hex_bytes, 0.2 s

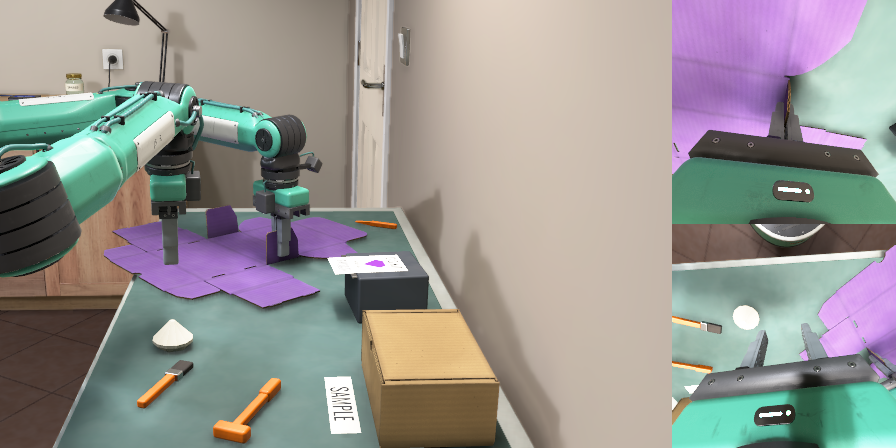R -236 382 1135, -2 99 10, -19 -10 98, 50. L -93 477 1420, 1 100 1, 65 0 -76, 2. Base. Camera 518, 0 29 96, 100 -2 0

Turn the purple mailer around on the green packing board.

8008008008008008008B47538F07FF8087F59C0FFF800800800
